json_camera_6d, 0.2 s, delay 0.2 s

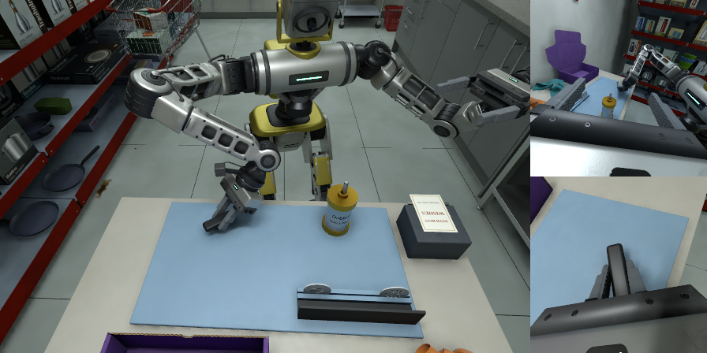R -114 112 766, -56 77 30, -51 -61 60, 27. L 392 -148 598, -96 25 -12, -26 -67 70, 110. Base. Camera 660, -2 -70 -71
{"right": {"position": [-0.114, 0.112, 0.766], "rotation": [-0.649, -0.185, -0.738, -0.512, -0.611, 0.603], "gripper": 0.027}, "left": {"position": [0.392, -0.148, 0.598], "rotation": [-0.093, -0.704, -0.704, -0.259, -0.665, 0.700], "gripper": 0.110}, "base": [0.000, 0.000, 0.000]}

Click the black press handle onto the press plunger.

{"right": {"position": [-0.048, 0.071, 0.726], "rotation": [-0.503, 0.113, -0.857, -0.789, -0.466, 0.401], "gripper": 0.000}, "left": {"position": [0.392, -0.148, 0.598], "rotation": [-0.093, -0.705, -0.704, -0.259, -0.665, 0.700], "gripper": 0.110}, "base": [0.000, 0.000, 0.000]}
